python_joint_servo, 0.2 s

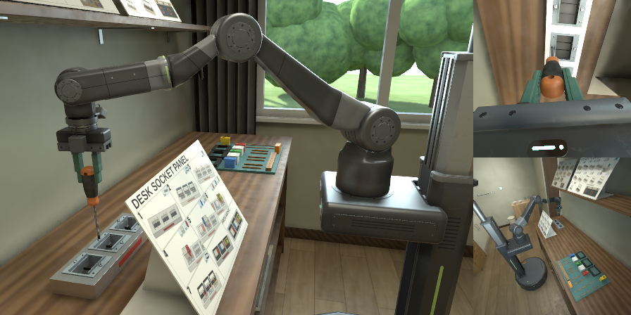R joints -27 65 32 0 82 -73, 735 269 220, 1 0 -100, -99 -16 -1, 31. Torso joints 520. Base. Camera 216 979 541, 20 -93 -32, -98 -21 0
arm.servo_j([-0.468, 1.143, 0.566, 0.002, 1.425, -1.267])
arm.gripper.move(0.031)
torso.move(0.520)
base.move(0.000, 0.000, 0.000)

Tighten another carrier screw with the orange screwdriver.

arm.servo_j([-0.469, 1.147, 0.563, -0.002, 1.424, -0.838])
arm.gripper.move(0.021)
